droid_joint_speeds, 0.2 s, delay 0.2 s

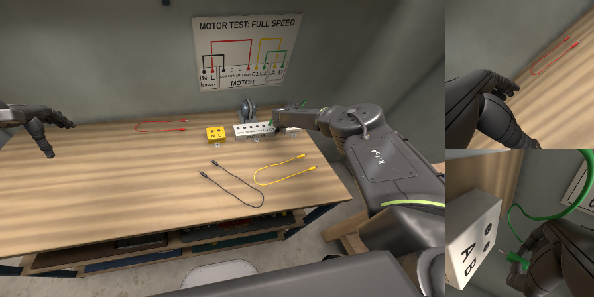R joints 84 32 -127 52 -154 58 -136, 688 -468 80, 1 -91 -42, 100 1 0, 1, tips 16 29 90, 15 47 92, 5 38 53, -9 36 47, -19 35 42. L joints 143 83 -126 123 80 -72 42, 459 337 286, 0 0 -100, -100 0 0, 81, tips 13 10 103, 18 -89 104, 3 -90 105, -11 -90 102, -24 -88 86. Torso joints 705. Base. Head -9 50. Camera 130 -11 571, 63 -10 -77, -15 -99 0

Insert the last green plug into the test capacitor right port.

[0.00, -0.01, -0.01, 0.01, 0.01, 0.03, -0.02, 1.00, -0.006, -0.041, 0.030, -0.010, 0.034, 0.034, 0.000, 0.005, -0.005, 0.000, 0.000, 0.000, 0.000, 0.000, -0.005, 0.00, 0.00, 0.00, 0.00, 0.00, 0.00, 0.00, 0.00, 0.000, 0.000, 0.000, 0.000, 0.000, 0.000, 0.000, 0.000, 0.000, 0.000, 0.000, 0.000, 0.000, 0.000, 0.000, 0.000, 0.000, 0.000, 0.00, 0.00, 0.00]
